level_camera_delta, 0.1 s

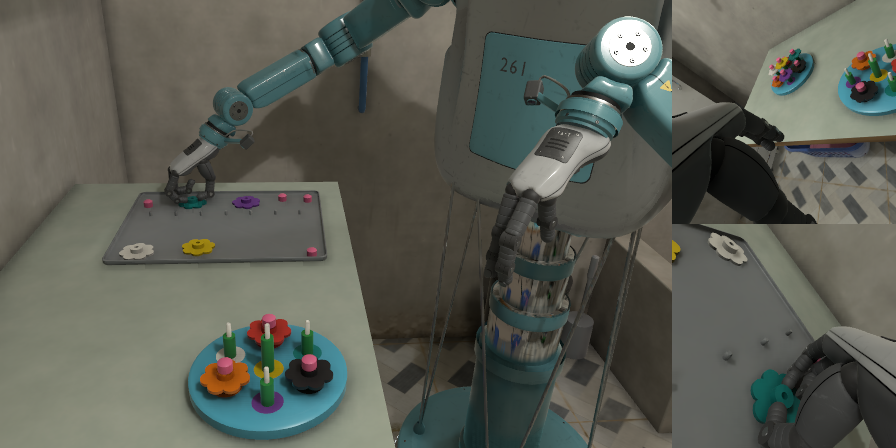R -294 506 1103, -1 100 0, -89 -1 -45, 8, tips 18 30 107, 18 63 108, 7 43 75. L 214 299 548, 0 100 0, 69 0 72, 96, tips 15 12 123, 21 -106 124, 4 -106 125. Base. Camera 1290, 1 44 90, 100 -2 0

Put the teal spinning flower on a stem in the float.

R500500500500500500499t500501499i500498499m500500498 L500500500 B500500500
